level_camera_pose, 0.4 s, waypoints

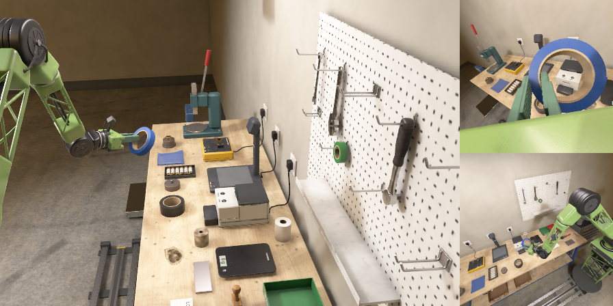R -374 693 1503, 72 24 65, 68 -3 -73, 18. Base. Camera 1137, -1 46 89, 100 2 0
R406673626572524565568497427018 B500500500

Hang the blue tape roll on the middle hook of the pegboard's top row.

R401634626571487569569494428000
